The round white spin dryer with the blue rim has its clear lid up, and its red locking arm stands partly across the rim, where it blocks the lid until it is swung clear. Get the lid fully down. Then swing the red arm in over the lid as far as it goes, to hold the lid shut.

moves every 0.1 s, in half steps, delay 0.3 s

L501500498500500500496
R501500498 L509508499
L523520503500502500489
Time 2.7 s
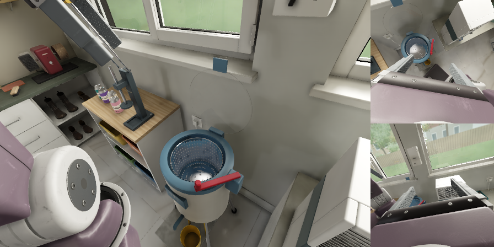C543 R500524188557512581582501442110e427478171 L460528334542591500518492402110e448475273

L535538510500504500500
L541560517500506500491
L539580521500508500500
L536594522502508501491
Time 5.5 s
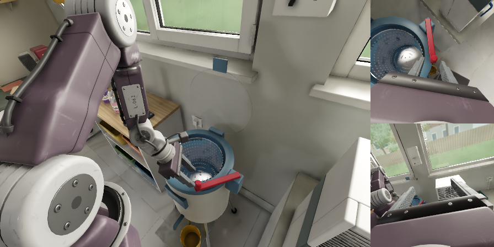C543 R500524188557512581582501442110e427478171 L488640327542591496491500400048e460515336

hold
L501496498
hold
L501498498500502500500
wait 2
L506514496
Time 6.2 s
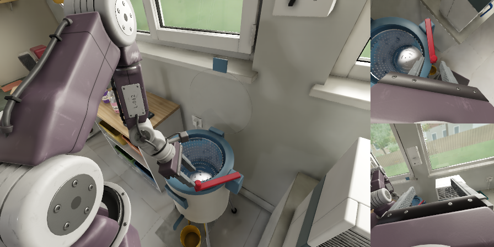C543 R500524188557512581582501442110e427478171 L488639327542591496491500400048e461515336

L513532495
L518546493
L520552493500500500490
L518544494
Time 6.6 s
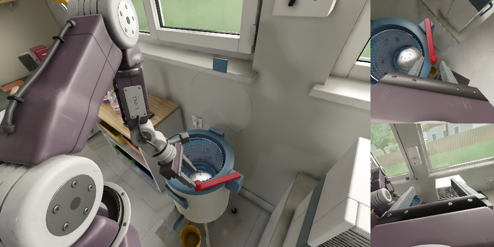C543 R500524188557512581582501442110e427478171 L489642326542591496491500400048e461516336

L512530497
L505514498
hold
L501498498
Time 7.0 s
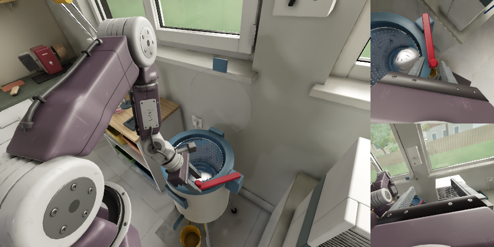C543 R500524189557512581582501442110e427478171 L493652325542591495490499400038e467526339

L501498498502500501481
hold
hold
L499498502501500498500
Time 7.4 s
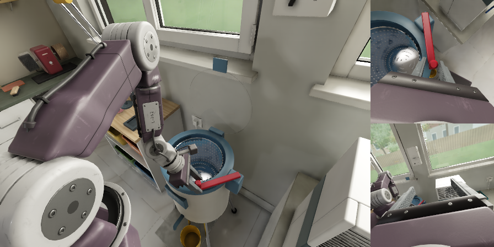C543 R500524188557512581582501442110e427478171 L493653325542591495490499400026e468529340

L501498498
L506498485500496500500
L514498467500492500500
L523498445500490500500
L532498431500490500500
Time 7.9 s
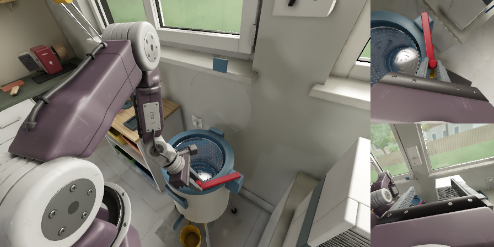C543 R500524188557512581582501442110e427478171 L493653325542591496490500400024e468529340

L533500438500494500500
R508502492 L527500453500496500500
L516500472
hold
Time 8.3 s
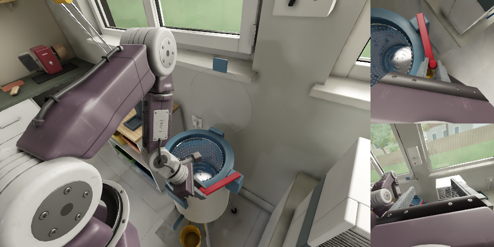C543 R499524189557512581582500442110e427478171 L496653318542591500500500400024e477531337

R499500497 L504500491
hold
L504500491500502500534
L502500494
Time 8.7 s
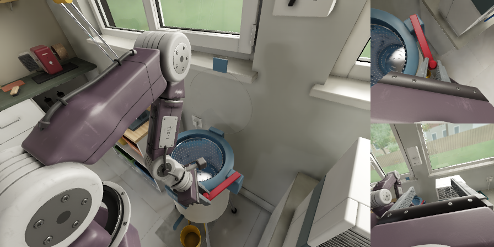C543 R500524189557512581582501442110e427478171 L499653313542591501503500400024e484533334

L502496496
L512480498
L521462502500502500500
L526440511502504501500
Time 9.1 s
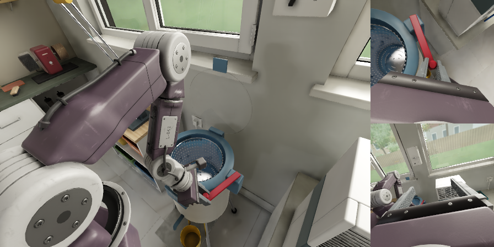C543 R500524189557512581582501442110e427478171 L499653313542591501502500400037e483533334

L527422524504506500500
L524410541508512497500
L519404552510516496500
L514404560512518497500
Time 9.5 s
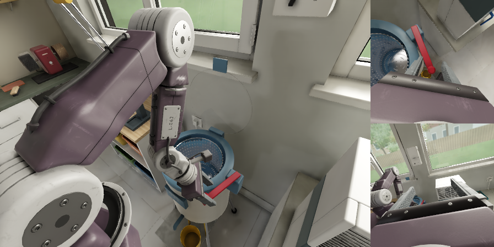C543 R500524189557512581582501442110e427478171 L504643314542591501500501400058e485523330

L511406566514518497500
L507410570514518497500
L503412575513518499496
L501414579513518499500
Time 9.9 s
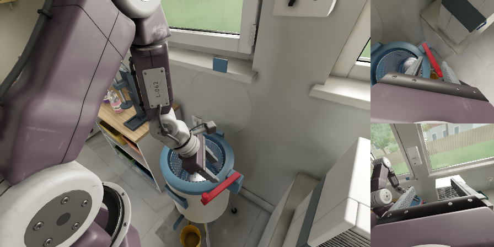C543 R500524189557512581582501442110e427478171 L507624326544590503489509401058e476501321

L501416579515518500500
L500420578515518500500
L498422582513518499496
L497422584513516499500
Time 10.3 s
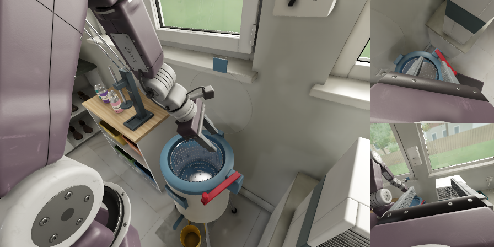C543 R500524188557512581582501442110e427478171 L508605342546589507477520405054e466489312

L499424584515516500500
L503426586515518500500
L505430587515518500500
L508432590515516500500
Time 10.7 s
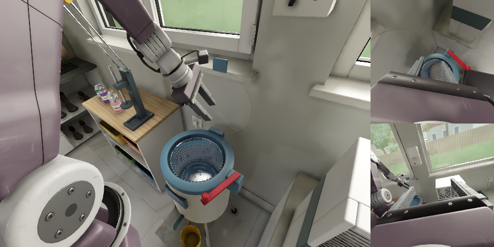C543 R500524188557512581582501442110e427478171 L508589360548587510465529411050e461486309

L509436591516516498500
L515440593516516498500
L520448591515516500500
L526460583515514500500
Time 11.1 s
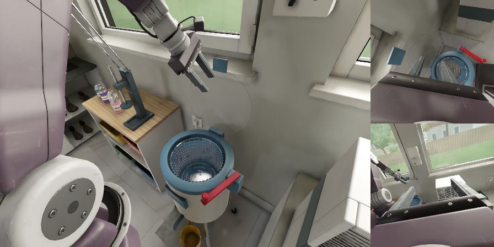C543 R500524188557512581582501442110e427478171 L509574379549586513455538419050e460488313

L529474571513512499500
L528486551510508498500
L524494532507506499500
L515496515
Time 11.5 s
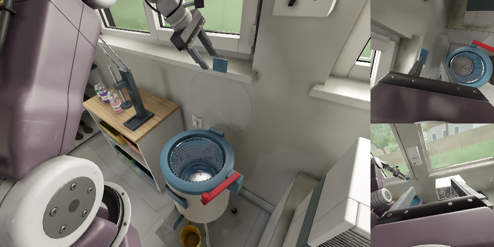C543 R500524189557512581582501442110e427478171 L513565395550585516447544428050e462498324

hold
hold
hold
L514518504
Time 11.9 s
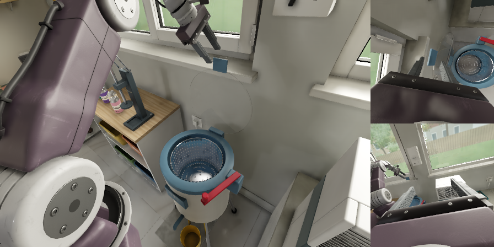C543 R500524189557512581582501442110e427478171 L517563404551585517443548433050e465507331

L527538507501500498483
L534546508
L528542505500500500482
L508524491
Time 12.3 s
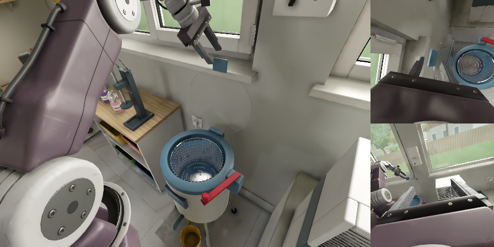C543 R500524188557512581582501442110e427478171 L519566404551584517443548433050e465508331

L486506472496502500500
L459496448492504499500
L441500429487504499500
L431508417487504501500
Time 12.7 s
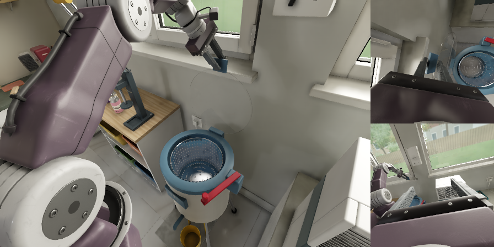C543 R500524189557512581582501442110e427478171 L524574405551584517443548433032e468512333

L427514411487504501500
L427524411487504501500
L427532411488502502500
L428540413490502504500
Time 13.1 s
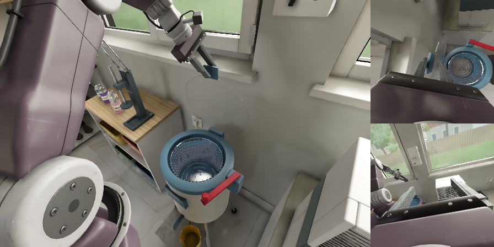C543 R500524188557512581582501442110e427478171 L511574390552585509442543431032e462500326

L430544414492502503500
L433552417494502504500
L435560423496502505503
L440566427
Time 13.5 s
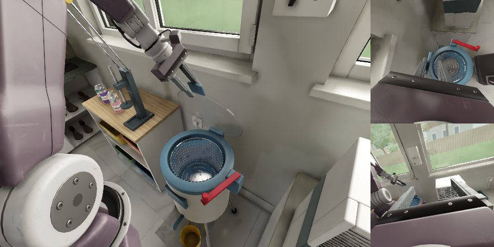C543 R500524189557512581582501442110e427478171 L496581372552586502441538429032e454490317

L443572430498500504504
L447580436501498507500
L449584441503498508505
L455588446506498507500
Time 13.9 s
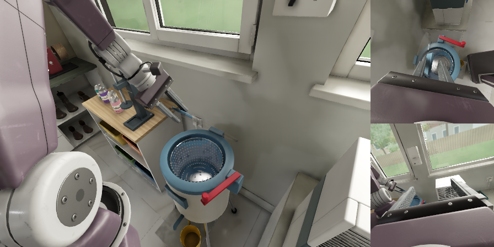C543 R500524188557512581582501442110e427478171 L484593358551586501440536429035e449488314

L460594451508496506505
L464598457510496507500
L466602462511496509500
L471604470513494510500
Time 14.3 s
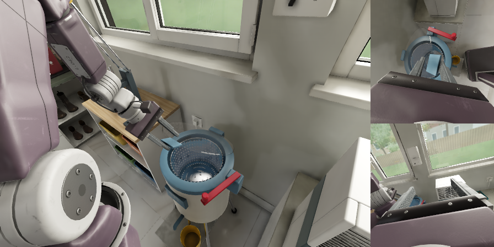C543 R500524188557512581582501442110e427478171 L473613344548588504440536428049e443492319

L475608476515494511500
L480606485518494510500
L484600491519494510500
L488580497516494509500
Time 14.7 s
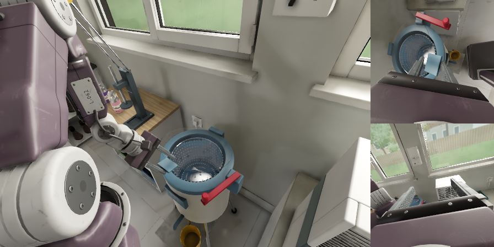C543 R500524188557512581582501442110e427478171 L466635336543589513441539429049e436508332

L493560501512494507500
L497542501508496506500
L500530500507498505500
L502522501506498502500
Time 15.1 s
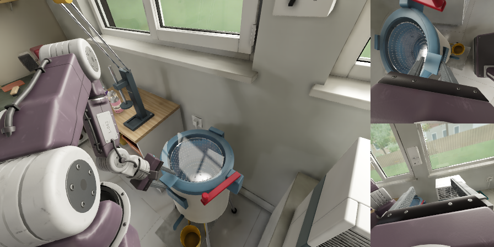C543 R500524189557512581582501442110e427478171 L463654334538589524442543431049e432533342

L502522501504498502500
L502524501
L504522502
L504514502
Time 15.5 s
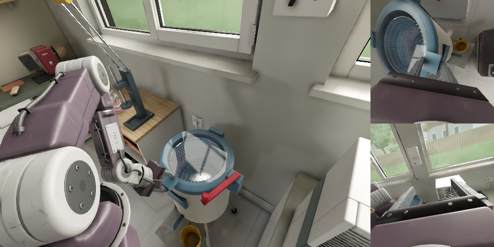C543 R500524188557512581582501442110e427478171 L463660334535589530442546432049e433543343

L504514502
hold
hold
L503498493495500502514
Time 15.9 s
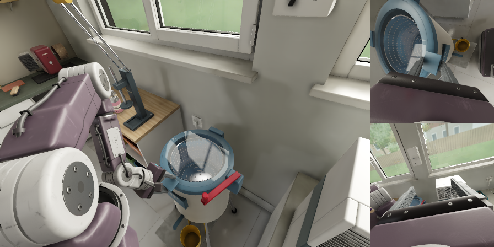C543 R499524188557512581582501442110e427478171 L463662334535588532443547433050e433547344

L505482483493498501500
L517462479492496499500
L533452484489492495500
L544454488483484493500
